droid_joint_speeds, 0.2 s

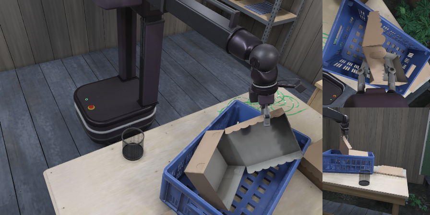R joints -92 302 302 8 -71 129, -17 1145 290, -15 32 -94, 64 75 16, 32. Torso joints 723. Camera 576 1440 821, -43 -61 -67, -85 51 8

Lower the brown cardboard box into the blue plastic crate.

[-0.01, -0.028, -0.028, 0.14, 0.21, -0.03, 0.68, 0.000]
